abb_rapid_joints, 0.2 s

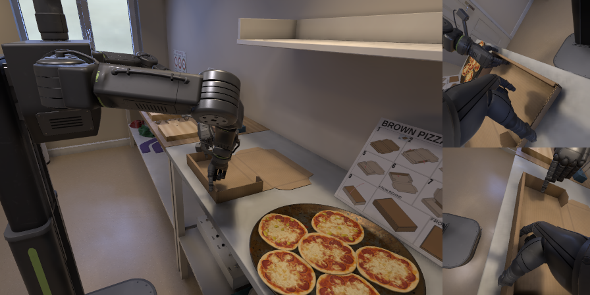R joints 88 32 -125 96 100 -38 -8, 429 -100 888, -31 -24 -92, 34 88 -34, 53, tips 12 -7 102, 20 81 106, 5 36 62, -9 34 56, -18 33 50. L joints 84 38 -111 93 103 -45 -62, 493 112 930, 18 16 -97, 23 95 20, 58, tips 13 10 103, 13 -85 105, 5 -37 62, -8 -34 55, -18 -33 50. Torso joints 822. Base. Camera 133 -840 1380, 38 83 -40, 91 -41 0
T_ROB_R: MoveAbsJ [87.8,32.0,-125.4,95.9,100.2,-37.7,-8.2], vmax, fine, tool0;
T_ROB_R: g_MoveTo 53.1;
T_ROB_R: Set_thumb [11.9,-6.9,102.4];
T_ROB_R: Set_index [20.4,81.3,106.0];
T_ROB_R: Set_middle [5.5,36.2,62.3];
T_ROB_R: Set_ring [-8.6,33.8,55.6];
T_ROB_R: Set_little [-18.1,33.1,50.4];
T_ROB_L: MoveAbsJ [84.1,38.2,-110.8,92.9,103.4,-44.7,-61.5], vmax, fine, tool0;
T_ROB_L: g_MoveTo 58.4;
T_ROB_L: Set_thumb [12.6,10.3,103.2];
T_ROB_L: Set_index [13.4,-84.7,105.1];
T_ROB_L: Set_middle [5.0,-36.7,62.4];
T_ROB_L: Set_ring [-8.1,-33.6,55.3];
T_ROB_L: Set_little [-18.1,-32.8,50.1];
Set_torso [822.3];
Set_base [0.0,0.0,0.0];

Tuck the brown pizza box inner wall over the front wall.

T_ROB_R: MoveAbsJ [87.4,31.2,-126.0,94.8,99.8,-38.3,-8.0], vmax, fine, tool0;
T_ROB_R: g_MoveTo 49.4;
T_ROB_R: Set_thumb [10.0,-6.6,102.9];
T_ROB_R: Set_index [13.5,75.2,107.1];
T_ROB_R: Set_middle [5.5,36.2,62.2];
T_ROB_R: Set_little [-17.8,33.1,50.5];
T_ROB_L: MoveAbsJ [84.4,40.5,-112.2,102.3,98.2,-36.7,-45.6], vmax, fine, tool0;
T_ROB_L: g_MoveTo 58.8;
T_ROB_L: Set_thumb [12.2,9.8,103.3];
T_ROB_L: Set_index [12.9,-87.9,104.2];
T_ROB_L: Set_middle [5.0,-36.8,63.0];
T_ROB_L: Set_ring [-9.0,-33.6,55.4];
T_ROB_L: Set_little [-17.9,-32.8,49.4];
Set_base [0.0,-0.1,0.0];
